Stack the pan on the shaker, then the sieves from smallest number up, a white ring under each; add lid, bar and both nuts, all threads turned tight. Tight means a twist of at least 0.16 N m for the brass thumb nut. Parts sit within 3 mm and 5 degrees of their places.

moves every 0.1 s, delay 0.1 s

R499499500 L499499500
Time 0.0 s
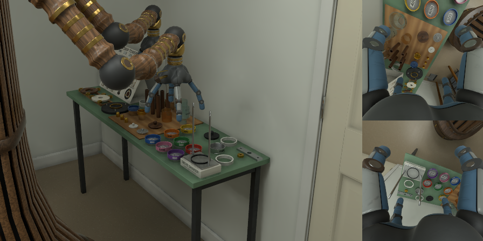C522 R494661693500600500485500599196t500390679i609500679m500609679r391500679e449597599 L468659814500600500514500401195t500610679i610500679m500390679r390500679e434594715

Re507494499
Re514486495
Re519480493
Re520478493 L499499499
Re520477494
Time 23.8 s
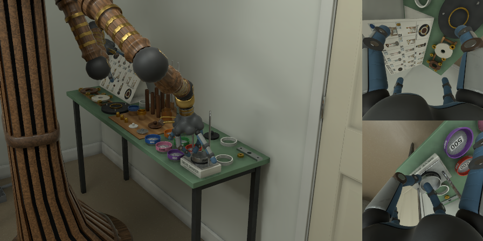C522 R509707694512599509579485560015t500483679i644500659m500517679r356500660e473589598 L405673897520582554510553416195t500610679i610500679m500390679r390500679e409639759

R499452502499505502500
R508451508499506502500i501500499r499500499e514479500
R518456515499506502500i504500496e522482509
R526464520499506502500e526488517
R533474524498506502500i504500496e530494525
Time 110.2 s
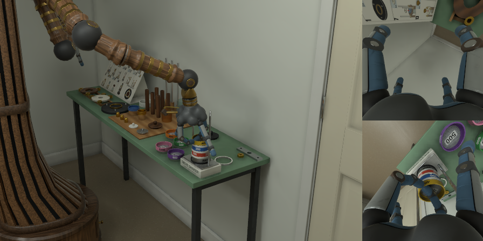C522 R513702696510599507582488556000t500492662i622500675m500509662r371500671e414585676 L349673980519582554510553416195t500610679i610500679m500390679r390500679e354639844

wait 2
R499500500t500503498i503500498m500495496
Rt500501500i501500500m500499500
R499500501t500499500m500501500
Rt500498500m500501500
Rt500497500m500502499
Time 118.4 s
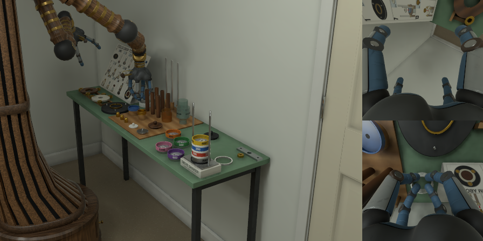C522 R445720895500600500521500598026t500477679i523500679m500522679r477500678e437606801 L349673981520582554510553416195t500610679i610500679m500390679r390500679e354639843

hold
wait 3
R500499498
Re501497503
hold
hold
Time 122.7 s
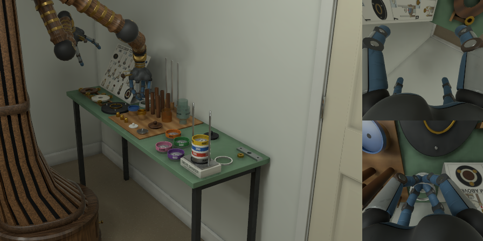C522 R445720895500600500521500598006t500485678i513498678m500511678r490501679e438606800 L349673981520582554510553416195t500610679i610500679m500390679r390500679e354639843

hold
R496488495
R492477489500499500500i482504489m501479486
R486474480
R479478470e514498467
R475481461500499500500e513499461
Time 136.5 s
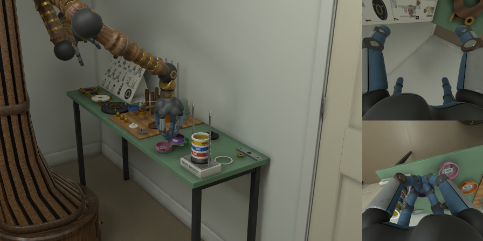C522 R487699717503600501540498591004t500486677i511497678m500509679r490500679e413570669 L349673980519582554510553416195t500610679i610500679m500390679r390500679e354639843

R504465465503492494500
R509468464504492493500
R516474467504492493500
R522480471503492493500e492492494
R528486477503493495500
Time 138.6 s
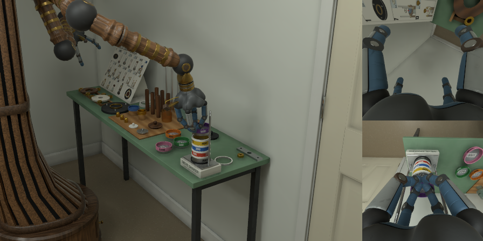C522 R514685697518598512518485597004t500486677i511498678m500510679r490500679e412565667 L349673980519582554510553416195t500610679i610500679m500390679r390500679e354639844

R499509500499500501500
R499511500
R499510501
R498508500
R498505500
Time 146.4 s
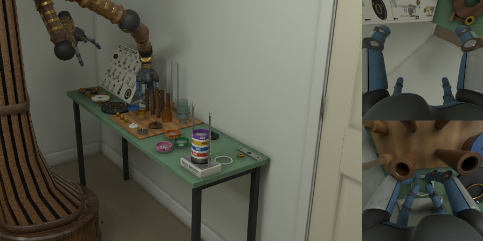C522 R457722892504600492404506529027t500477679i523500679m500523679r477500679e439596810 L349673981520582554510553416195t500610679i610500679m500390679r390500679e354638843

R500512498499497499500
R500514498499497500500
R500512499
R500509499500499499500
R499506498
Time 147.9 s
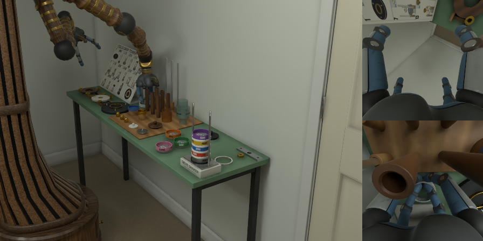C522 R457729892505599491403507524013t500483680i516500680m500516679r485501679e433600814 L349673981520582554510553416195t500610679i610500679m500390679r390500679e354638843

Rm500494499r506499499
Rm500494500r506499500
Rt500501499i498501499m500497499r502500499
Rt500507496i490501495m500491494r509500494
Rt500512494i483501491m500484489r517500489
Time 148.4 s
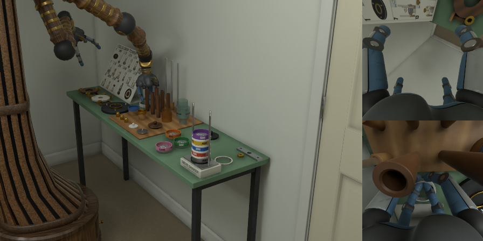C522 R457729892505599491403507524010t500482679i517499679m500511680r489500680e433600814 L349673981520582554510553416195t500610679i610500679m500390679r390500679e354638843

Rt500515492i479502488m500479486r522500486
hold
hold
R499500498t500512493i482503489
R497500498e498498505
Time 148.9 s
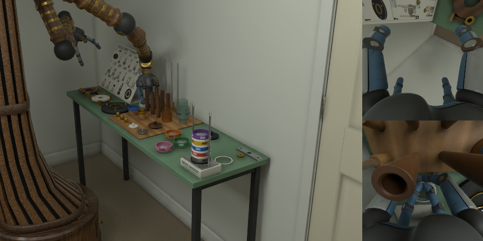C522 R457729892505599491403507524006t500485678i514498678m500510679r490500679e433600814 L349673981520582554510553416195t500610679i610500679m500390679r390500679e354638843

R495500497e500498503
R492500496
R488500495
R485500494
R483500494i482504489m499479486r521499486
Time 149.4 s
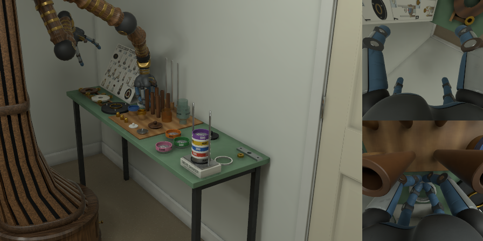C522 R453729891506599491403508524006t500485678i514498678m500510679r490500679e436599812 L349673981520582554510553416195t500610679i610500679m500390679r390500679e354639843

R483500494
R484500494
R485500494
R487500495i483505489m500480487
R490500496
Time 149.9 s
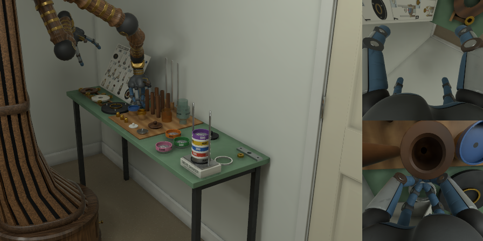C522 R445729889506599491403508524006t500485678i514498678m500510678r490500679e437600809 L349673981520582554510553416195t500610679i610500679m500390679r390500679e354639843

R493500497
R496500497
hold
R499496498
R500492499i483506490r522498486e503494502
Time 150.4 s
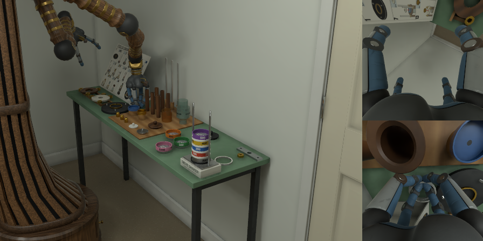C522 R443729888505599491403507524006t500485678i514498678m500510678r490500679e438600808 L349673981520582554510553416195t500610679i610500679m500390679r390500679e354639843

R500488499
R500485499
R500485499
R499487499
R499492499
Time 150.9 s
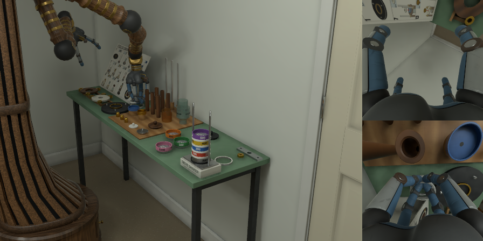C522 R443722888506599491403508524006t500485678i514498678m500510678r490500679e441596806 L349673981520582554510553416195t500610679i610500679m500390679r390500679e354639843

hold
Rt500511494i484506491m500479486r522498485
R499499499
hold
hold
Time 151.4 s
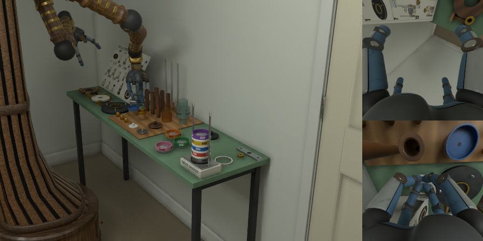C522 R443722888505599491403507524006t500485678i514498678m500510678r490500679e442595806 L349673981520582554510553416195t500610679i610500679m500390679r390500679e354639843

R498487497500501500500
R496474494500502500500
R494466487500505500500e519482483
R490463479500507501500e522481476
R489463470501509501500t499511494i484507491m499478486r523497485e523483467
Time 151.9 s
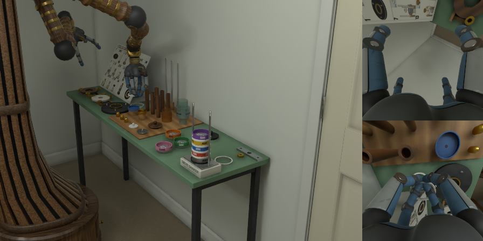C522 R440708883505599491405507531006t500485678i514498678m500510678r490500679e450588798 L349673981520582554510553416195t500610679i610500679m500390679r390500679e354639843

R489466462501511501500e521486461
R492470455500512501500e519488455
R496475451500512502500e516491451
R500482449501512502500e512493447
R503486448501512501500e509493445
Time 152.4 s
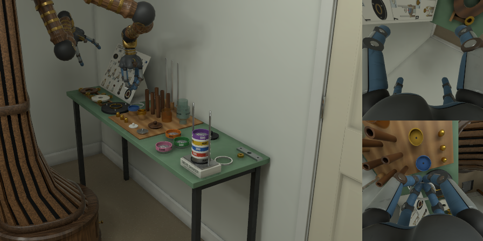C522 R437693859502600494414505551006t500485678i514499678m500510679r490500679e459582771 L349673981520582554510553416195t500610679i610500679m500390679r390500679e354639843

R504488447501512501500e505495445
R505490446500511501500e502494444
R507492447501511501500t499510495i485507492m500477485r524497484e499492444
R508493447501511501500
R509494447501510500500
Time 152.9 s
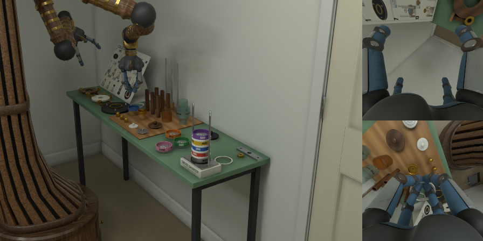C522 R440688830500600497427502568006t500485678i514499678m500510679r490500679e459578739 L349673981520582554510553416195t500610679i610500679m500390679r390500679e354639843

R509495448501510500500
R509495448501510500500
R510495448501510500500
R511496449501510500500e482484450
R511497449501510500500
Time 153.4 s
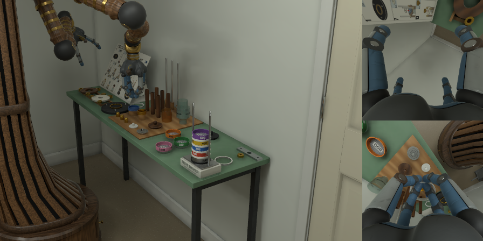C522 R445686801500600500442500581006t500485678i514499678m500510679r490500679e450571707 L349673980520582554510553416195t500610679i610500679m500390679r390500679e354639843

R511497449501510500500
R512496449501510500500
R512496449501510500500
R512497450501510500500t499510494i485508491m499476484
R514497450501510499500
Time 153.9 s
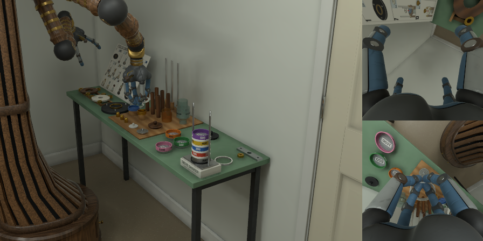C522 R452684773500600503458498591006t500485678i514499678m500510679r490500679e433563682 L349673980520582554510553416195t500610679i610500679m500390679r390500679e354639843

R515498450501510499500
R515498449501509499500e472482472
R515498450501510499500t499510495i486507492m500476484e473482475
R517497451501510499500t499510495
R517497452501510499500t499510495
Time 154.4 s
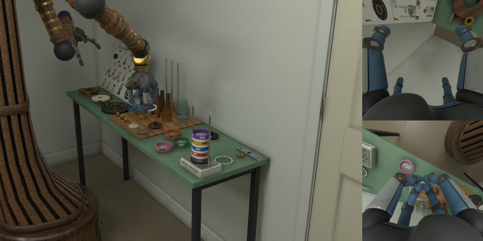C522 R461683745503600505476496597006t500485678i514499678m500510679r490500679e417554667 L349673980520582554510553416195t500610679i610500679m500390679r390500679e354639843

R519498452501510498500t499510494r524497483
R521498452501510498500t499510494m500476483
R523498453501511499500t499510494
R525498454501511499500t499510495e488495493
R528498457501511498500t499510495i486508492e493497496
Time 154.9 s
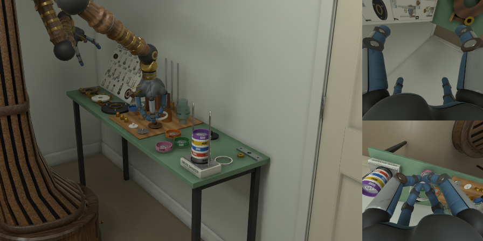C522 R473683718506600507496493600006t500485678i514499678m500510678r490500679e405550660 L349673980520582554510553416195t500610679i610500679m500390679r390500679e354639844

R532498460500511498500t499510495
R536499464500511499500t499510494
R539500469500511499500t498510494
R543500475500510498500t498510494e518511511
R545501481500509498500t498510494m500476483
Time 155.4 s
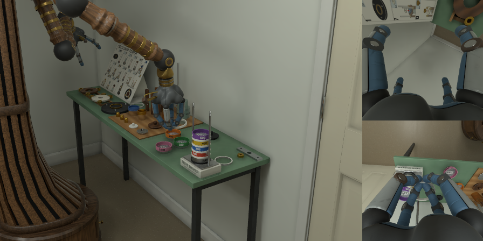C522 R494683698509599507517492598006t500485678i514499678m500510678r490500679e408553662 L349673980519582554510553416195t500610679i610500679m500390679r390500679e354639844

R542502489500508499500t498510495
R537503497499506499500t498510495
R529504503499504498500t498510495e522511517
R520503506t498510494e518508514
R509501505t498510494i487507492
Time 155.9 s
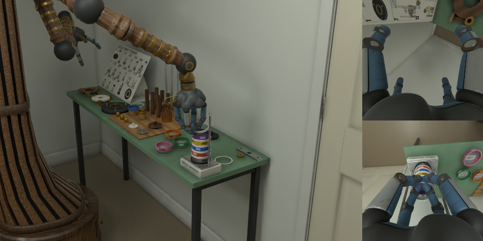C522 R513686696510599506526491596006t500484678i514499678m500510678r490500679e420560670 L349673980519582554510553416195t500610679i610500679m500390679r390500679e354639844

Rt498510494
Rt498509495
Rt498509495m500475483
R499499501500500500500t498509495
Rt498510495
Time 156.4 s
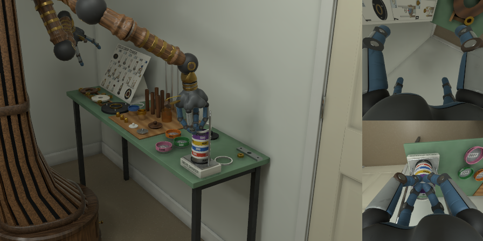C522 R514686696511599506526492596006t500484678i515499678m500510678r490500678e420560671 L349673980520582554510553416195t500610679i610500679m500390679r390500679e354639844

Rt498510495
Rt498510495i487508493
Rt498510495
Rt498510495
Rt498510495
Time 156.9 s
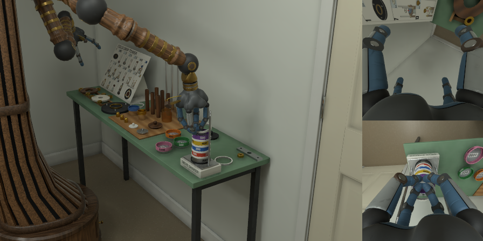C522 R514686697511599506526492596006t500484679i515499678m500510678r490500678e420560671 L349673980519582554510553416195t500610679i610500679m500390679r390500679e354639844

Rt498510494r525498483
R498498502t498510494
Rt498510495i487507493
Rt498509495m500475482
Rt498509495
Rt498510494
